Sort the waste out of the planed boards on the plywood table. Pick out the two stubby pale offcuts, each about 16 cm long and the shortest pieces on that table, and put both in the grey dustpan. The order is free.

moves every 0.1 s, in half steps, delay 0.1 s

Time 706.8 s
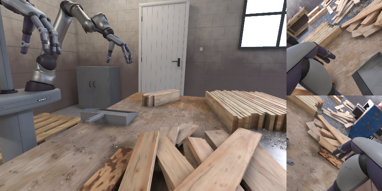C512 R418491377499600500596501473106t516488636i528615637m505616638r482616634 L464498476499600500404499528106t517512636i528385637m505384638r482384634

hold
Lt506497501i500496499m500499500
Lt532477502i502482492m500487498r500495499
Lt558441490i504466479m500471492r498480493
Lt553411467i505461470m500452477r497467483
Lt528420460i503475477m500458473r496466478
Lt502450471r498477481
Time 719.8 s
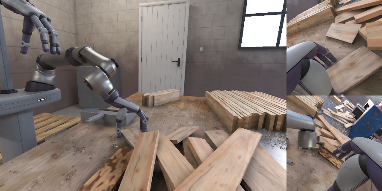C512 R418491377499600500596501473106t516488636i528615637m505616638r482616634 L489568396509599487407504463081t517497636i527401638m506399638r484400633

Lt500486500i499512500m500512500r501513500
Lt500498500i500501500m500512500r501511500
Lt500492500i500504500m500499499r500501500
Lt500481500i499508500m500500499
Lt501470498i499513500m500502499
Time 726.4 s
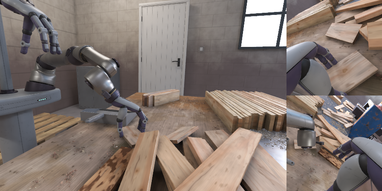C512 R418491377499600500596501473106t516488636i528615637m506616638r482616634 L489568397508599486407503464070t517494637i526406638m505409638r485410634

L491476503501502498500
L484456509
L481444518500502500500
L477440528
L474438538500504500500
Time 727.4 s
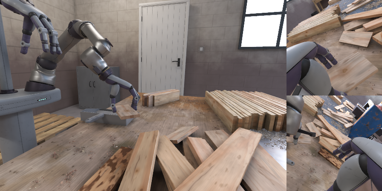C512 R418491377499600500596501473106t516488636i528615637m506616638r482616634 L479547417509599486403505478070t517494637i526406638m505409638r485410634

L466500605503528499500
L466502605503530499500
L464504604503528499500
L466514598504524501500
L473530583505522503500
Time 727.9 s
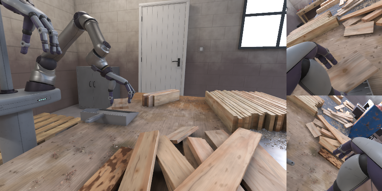C512 R418491377499600500596501473106t516488636i528615637m506616638r482616634 L470548445507599486400507504070t517494637i526406638m506409638r485410634

L483544561504516505500
L490556537502510504500t499475498r500504499
L496560514502506504500
L499554504
L500538500
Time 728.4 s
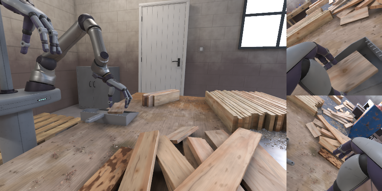C512 R418491377499600500596501472106t516488636i528615637m506616638r482616634 L466561457501599487401503516070t516494637i526407638m505409638r485410634

L500520500
hold
hold
hold
L500502500
L500508500
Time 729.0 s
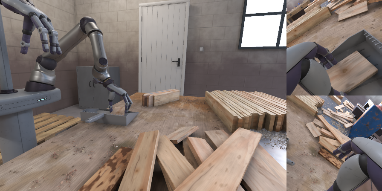C512 R418491377499600500596501473106t516488636i528615637m506616638r482616634 L466565457501599488401503516070t516494637i526407638m506409638r485410634

L500510500
L500510500
L500510500
L500512500
L500498500
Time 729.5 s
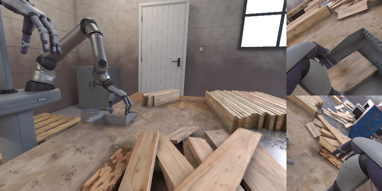C512 R418491377499600500596501473106t516488636i528615637m506616638r482616634 L466567457501599487401503516070t516494637i526407638m506409638r485411634

hold
L500500500
hold
L500500500
hold
Lt501483499i500507500m500506499r500502500
Lt500496500i500502500m500501500r500501500
Lt500501500i500499500m500499500r500499500
Lt500501500i500499500m500498500r500498500
Lt500501500i500498500m500498500r500498500
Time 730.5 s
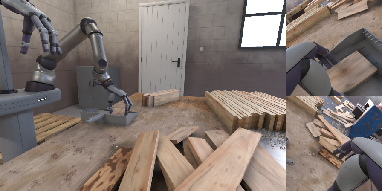C512 R418491377499600500596501473106t516488636i528615637m505616638r482616634 L466567457501599488401503516074t516497637i526405638m506407638r485409634

Lt500502500i500497500m500497500r500497500
Lt500506500i501492500m500491500r499491500
Lt500506500m500490500r499488500
Lt500503500m500493500
Lt500499500
L500494500
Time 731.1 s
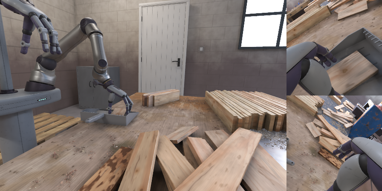C512 R418491377499600500596501473106t516488636i528615637m505616638r482616634 L466567457501599488401503516089t516502637i527397638m506397638r484397634

L500474500499500497500
L499450502498500496500
L497430501498500496500
L497422501496500495500
L498436499
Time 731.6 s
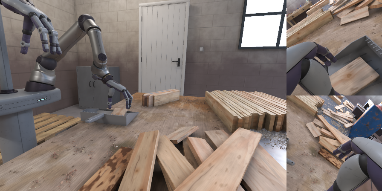C512 R418491377499600500596501473106t516488636i528615637m506616638r482616634 L466555457504599486401507516088t516501637i527397638m506396638r483396634

L499456502497502498500
L500480500
L500494500500500500500
hold
hold
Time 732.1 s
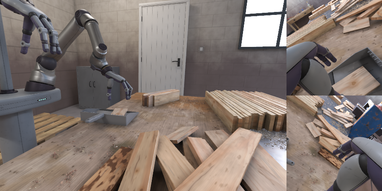C512 R418491377499600500596501473106t516488636i528615637m505616638r482616634 L466547457506599485402508516088t516501637i527397638m505396638r483396634

Lt501499500i500498500
Lt519488502i501486496m500492500r500498500
Lt550459493i504465486m500470497r499485498
Lt559429474i505453473m500452488r497465490
Lt538422461i505459470m500449477r495454479
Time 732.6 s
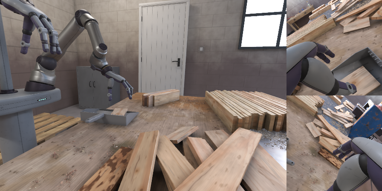C512 R418491377499600500596501473106t516488636i528615637m506616638r482616634 L466547457506599485402508516082t566463631i531363625m505367635r482379631

Lt512444466m500461473r496461475
Lt497471481i501490488r497477480
Lt497489492m500491489r499488487
Lt496494497
L506502499499500497500i500503504m500504504r501507508
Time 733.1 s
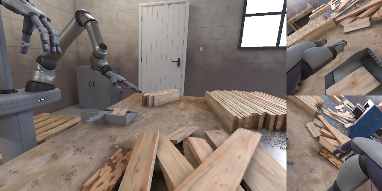C512 R418491377499600500596501473106t516488636i528615637m505616638r482616634 L466547457506599485402508516056t578405596i534338602m505327607r477337603

L524510489497502493500i499508510m500511512r501512513
L543518478493506488500i499510512m500512513r501512513
L566524470487512484500i499510510r501506506
L580526467482516481500i499508508m500507507r501505505
L584526467479520484500i500499499m500502502r500501501
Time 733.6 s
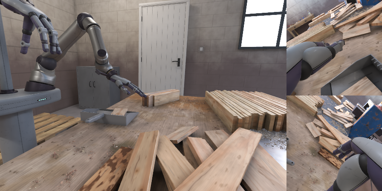C512 R418491377499600500596501472106t516488636i528615637m505616638r482616634 L480552451515596475405521523041t575403595i532351617m506340622r479351618

L576520469479524488500t498499499i500502501m500504504r500503503
L575518473480526494500t496497499i500504503m500507506r501506504
L572514476484526499500t495497499i499507505m500509507r501508506
L568508478492524504500t498499500i500501501m500500499r500499499
L566500477502520508500t504503501m500496497
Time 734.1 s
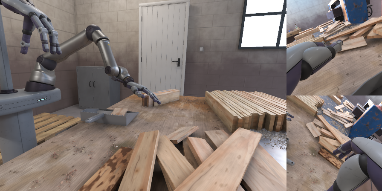C512 R418491377499600500596501473106t516488636i528615637m505616638r482616634 L499556443509591460413527541032t571400594i532356620m506349629r480357623

L561494473513510509500t505503501
L553490471523498508500
L550486468523490506500
L539490471517484504500
L529494467513482506500
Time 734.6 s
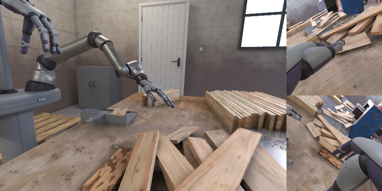C512 R418491377499600500596501473106t516488636i528615637m506616638r482616634 L512555436501597475410512543038t576403595i532354619m505344625r479353620

L528496466511480502500
L528500468509480497500
L528504468508480491500
L532510466507482486500
L545524458506484480500
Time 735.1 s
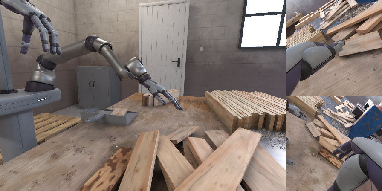C512 R418491377499600500596501473106t516488636i528615637m506616638r482616634 L519556427508599485404512527038t576403595i532354619m506344625r479353620

L557540454503486473500
L556558463498494470500
L549568477493502471500
L534566489492504480500
L518554495491504489500
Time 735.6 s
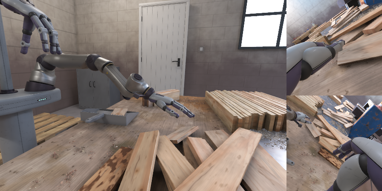C512 R418491377499600500596501473106t516488636i528615637m506616638r482616634 L532570419530594484408533522038t576403595i532354619m505344626r479353620

L508530498
hold
hold
hold
L501516498
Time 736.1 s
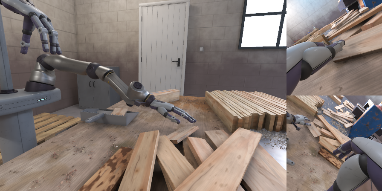C512 R418491377499600500596501473106t516488636i528615637m505616638r482616634 L533574419532593481409536522038t576403595i532354619m506344626r479353620

L501528496
L501528496
L501518498
L499512497
L496504495502500501500
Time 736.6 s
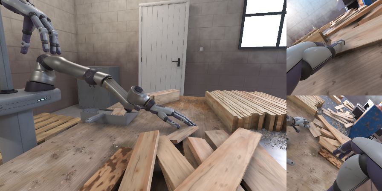C512 R418491377499600500596501473106t516488636i528615637m506616638r482616634 L533579418532593481409536522038t576403595i532354619m506344626r479353620

L494498491501498503500
L492496487501498506500
L483498482502498508500
L473500475502496511500
L467494471500494514500
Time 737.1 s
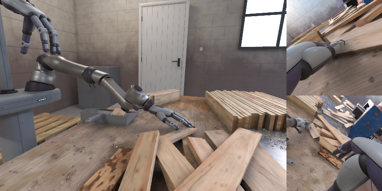C512 R418491377499600500596501473106t516488636i528615637m505616638r482616634 L529579414527595483407530520039t576403595i532353618m505344626r479353620

L461490469500494514500
L455490470501496513500i500502501
L455490474501496513500i500501500
L454492479501494510500
L452494482500494507500
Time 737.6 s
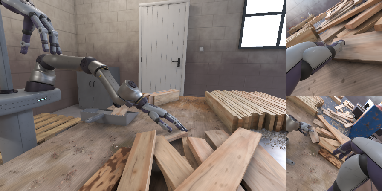C512 R418491377499600500596501473106t516488636i528615637m506616638r482616634 L517577407517597484403519515038t576403595i532354618m506344626r479353620

L451496487501494506500
L452498489501496503500
L453500495
L454502501499500502500
L454502501499500504500i500500501
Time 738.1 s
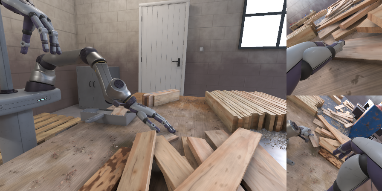C512 R418491377499600500596501473106t516488636i528615637m506616638r482616634 L504576405516597484402518512038t576403595i532354618m505344626r479353620

L457498503
L479488503498502499500
L502478501497504498500i500502501
L511468495494506498500
L513460487491510496500
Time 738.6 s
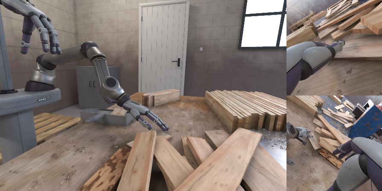C512 R418491377499600500596501473106t516488636i528615637m506616638r482616634 L500572404517597481403519514038t576403595i532355619m505344626r479353620

L516468477489514495500i500499500
L517480471488516497500
L517486468489518498500
L518488469489518498500
L518488469491518499500i500500499
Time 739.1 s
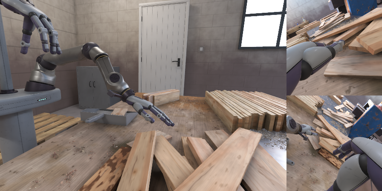C512 R418491377499600500596501472106t516488636i528615637m505616638r482616634 L504565396516594469407524526038t576403595i532354619m506344626r479353620

L518486469492516502500
L517484468492514502500
L514486468493510500500
L513488473494508498500i500500501
L510490478496506499500
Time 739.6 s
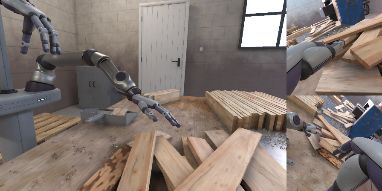C512 R418491377499600500596501472106t516488636i528615637m506616638r482616634 L508562388511592462410526536038t576403595i532353618m506344626r479353620

L507494490497504501500
hold
hold
L501502498
hold
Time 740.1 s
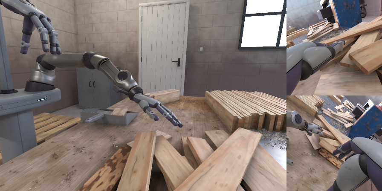C512 R418491377499600500596501473106t516488636i528615637m506616638r482616634 L508561386510591461411526537038t576403595i532354619m505344626r479353620

hold
L497502505503504502500
L492504512506510506500
L487506520507516507500
L484510523506520509500
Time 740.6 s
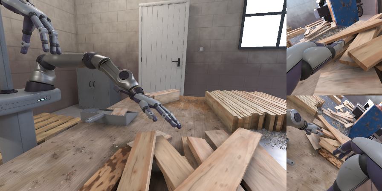C512 R418491377499600500596501473106t516488636i528615637m505616638r482616634 L506562389505593463413522544038t576403595i532354619m506344626r479353620

L484514523506520509500
L487520520504518508500
L494528513502514504500
L499532504500508500500
L500520500
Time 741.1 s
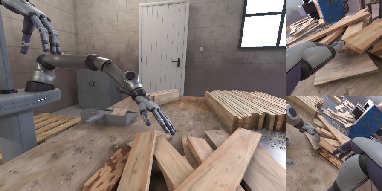C512 R418491377499600500596501473106t516488636i528615637m506616638r482616634 L503568393495594467419516557038t576403595i532354619m505344626r479353620

hold
hold
hold
L499514497
L498526496
L498526496
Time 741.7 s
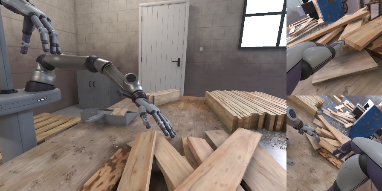C512 R418491377499600500596501473106t516488636i528615637m506616638r482616634 L503571393495594466419516557038t576403595i532354619m505344626r479353620

L499516497
L498512499
L496506502
L492504502503498499500
L486502500508496498500
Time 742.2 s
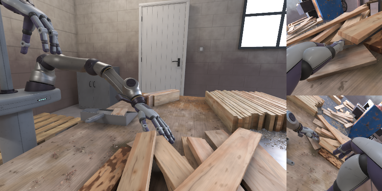C512 R418491377499600500596501473106t516488636i528615637m505616638r482616634 L503575393495594467419516557038t576403595i532354619m506344626r479352619

L476504501512494496500r500502501
L466504504515492496500r500502502
L459504507516492491500r500502502
L456506509515490488500
L452506511515490488500
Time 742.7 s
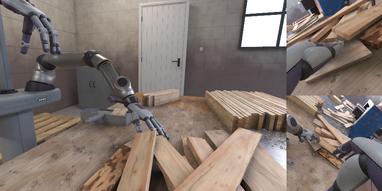C512 R418491377499600500596501473106t516488636i528615637m505616638r482616634 L496576394503598478416515553038t576403595i532354619m506344625r479353620

L453506512515492488500
L458506513516492487500
L459508514516490487500
L457506514517490492500i500500499r500499499
L461502515518492495500i500501499
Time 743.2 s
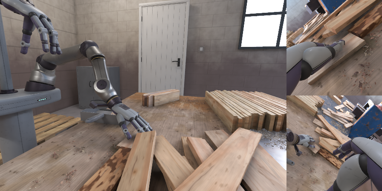C512 R418491377499600500596501473106t516488636i528615637m505616638r482616634 L484577398517598492414519547039t576403595i532353618m505344625r479354621

L478490507514496497500
L499478497507498500500
L507460493504498505500i500501501
L507448490502500508500
L511444483498502511500
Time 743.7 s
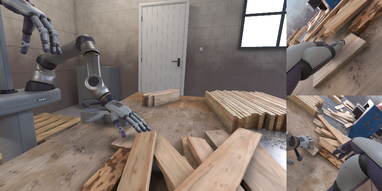C512 R418491377499600500596501473106t516488636i528615637m505616638r482616634 L481571399517599500412515545038t576403595i532354618m505344625r479353620

L516450477493502510500
L516454472491504511500
L518460473489504509500
L514468478490504508500
L509476482491502506500
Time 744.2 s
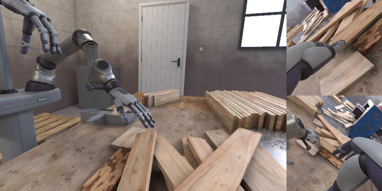C512 R418491377499600500596501472106t516488636i528615637m506616638r482616634 L485558392507599493412510547038t576403595i532354618m506344625r479353620

hold
L502496497
hold
hold
hold
Lt504511507i499504504m500502501r500501500
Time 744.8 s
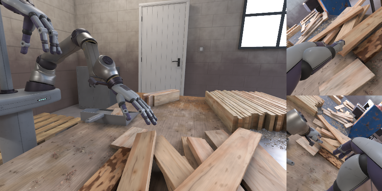C512 R418491377499600500596501473106t516488636i528615637m505616638r482616634 L486556390505599490412509547038t576403595i532354618m505344625r479353620

Lt503542527i499509508m500508505r501505504
Lt478576540i498518513m500521510r501515509
Lt442591532i498520512m500533510r502519510
Lt443568514i498521510m500531506r502523510
Lt467535500i499514506m500519502r502516506
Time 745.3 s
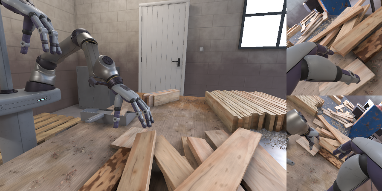C512 R418491377499600500596501473106t516488636i528615637m505616638r482616634 L486556390505599490412509547105t532498639i529378634m505377637r481374631

Lt490515497r501510503
Lt493505498
Lr500502500
Lt496496501i499506501m500503500r500504500
L504504498501496503500t499493501m500506500r500505500
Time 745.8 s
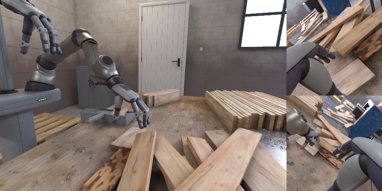C512 R418491377499600500596501473106t516488636i528615637m506616638r482616634 L486556390505599490412509547106t517512636i528387637m506385638r482385634

L507510497504492505500r500505500
L508520496506490506500t500497501m500501500r500504500
L509526494506488506500t500491503i500506502m500502501
L507530493504492508500t499500500i500501500m500501500
L505528496504496505500t499499500i500503500m500503500
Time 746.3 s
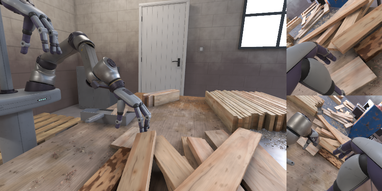C512 R418491377499600500596501472106t516488636i528615637m505616638r482616634 L487562389499600494408502540093t517501639i527394639m506390638r483391634

L504518498t500491501i500507500m500506500
Lt500502500i500499500m500501500
Lt500505499i500495499m500498500
hold
hold
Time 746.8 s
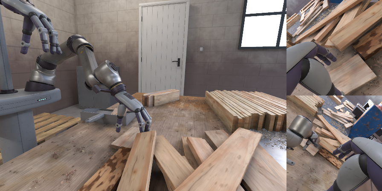C512 R418491377499600500596501473106t516488636i528615637m506616638r482616634 L488564389499600495408501539097t516505638i528392638m505391638r483391634

L498504499
L498508496501498503500
L499510497
L499508497
L500508500
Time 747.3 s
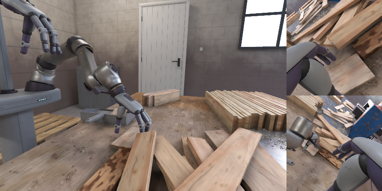C512 R418491377499600500596501473106t516488636i528615637m505616638r482616634 L487566389498600495408499538099t516506637i528391638m506391638r483391634

L498510499
L500512500
L500510500
L500510500
L500510500
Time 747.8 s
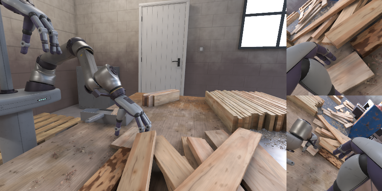C512 R418491377499600500596501473106t516488636i528615637m505616638r482616634 L487569389498600495408500538099t516506637i528391638m505391638r483391634

L500512500
L500500500
hold
hold
hold
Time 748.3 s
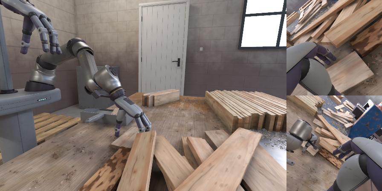C512 R418491377499600500596501473106t516488636i528615637m505616638r482616634 L487569388498600495408500538099t516506637i528391638m505391638r483391634

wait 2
Lt500498500i500504500m500503500r500503500
Lt500492500i499510500m500509500r501509500
Lt500490499i499513500m500512500r501512500
Lt500491499i499512500m500512500r501512500
Lt500490500i499512500m500512500r501512500
Lt500488500i499511500m500512500r501512500
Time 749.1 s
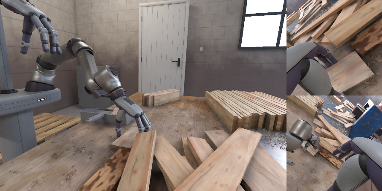C512 R418491377499600500596501473106t516488636i528615637m506616638r482616634 L487569388498600495408500538074t516495637i526406638m506403638r484404634

Lt500495500i500502500m500499500r500500499
Lt500484500i500505500m500499500r500501500
Lt501474498i499510499m500501499r500502500
Lt501474498i499513499m500504499
Lt501474498i499516499m500507499
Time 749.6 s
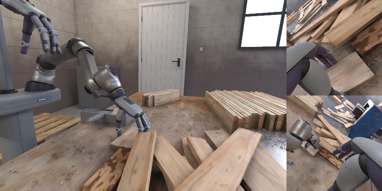C512 R418491377499600500596501473106t516488636i528615637m506616638r482616634 L487569388498600495408500538070t517493637i526407638m505406638r484406634

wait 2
L497486515500504500500
L493468529500506500500
L488454535500504500500
L480452537
L477448542
